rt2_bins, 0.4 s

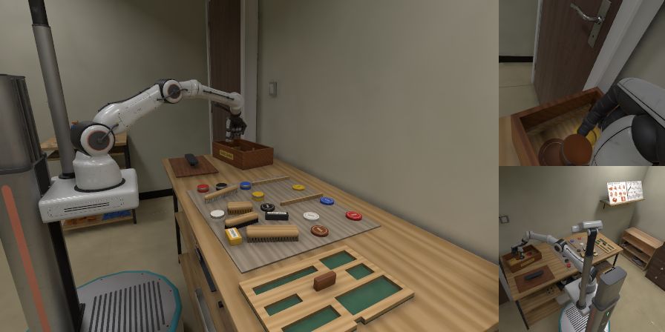R 749 447 133, -21 17 -96, 67 74 -1, 28, tips 20 32 177, 22 99 178, 9 64 88, -15 61 80, -31 59 72. Base. Camera 203 -1056 440, 40 87 -29, 91 -41 1

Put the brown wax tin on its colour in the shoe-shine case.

0 127 148 77 128 129 139 231 128 128 128 128 128 128 128 128 128 128 128 128 128 128 128 128 128 128
